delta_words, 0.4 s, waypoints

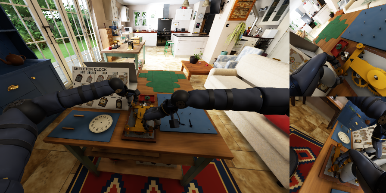R 32 423 299, 0 100 0, -97 0 24, 16, tips 14 31 124, 24 63 125, 6 62 124, -10 41 58, -21 40 53. L -78 423 481, 0 100 0, -40 0 -92, 29, tips 15 -25 124, 23 -69 125, 7 -68 125, -10 -41 65, -22 -39 58. Base. Camera 508, 0 60 80, 100 0 0

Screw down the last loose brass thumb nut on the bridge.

R left 1 near 2 cw 32 close 15t505516495i499492498m500494498r500501498l500501498 L away 1 ccw 33 open 1t500500500i500500500r500500501l501500501
